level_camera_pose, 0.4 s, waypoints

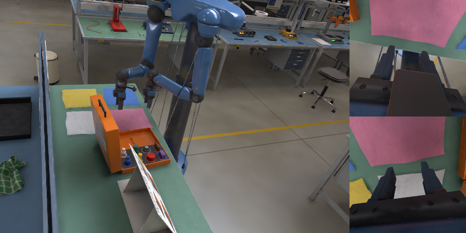R -180 1044 1559, 0 100 0, 39 0 -92, 50. L 4 1044 1635, 0 100 0, -39 0 92, 51. Base. Camera 1978, 11 56 82, 98 -18 0
R455761640500600500539500408050 L501761659500600500461500592051 B500500500

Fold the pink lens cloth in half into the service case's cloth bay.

R452790642504600502537500407050 L498791661504600502463500593051
